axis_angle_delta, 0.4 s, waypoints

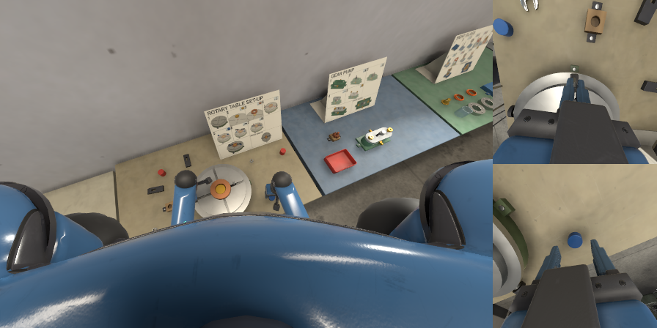R 298 -152 60, 0 0 -100, 0 -100 0, 60. L 288 252 112, -6 20 -98, 96 29 0, 8. Base. Camera 91 -3 899, 42 -2 -91, -5 -100 0

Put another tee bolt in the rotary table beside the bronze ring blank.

right position: 0.0 0.0 0.0
left position: 0.0 -0.1 -0.5; rotation: 0.00 -0.01 -1.00 0.8; gripper: 0.0
base: 0.0 0.0 0.0
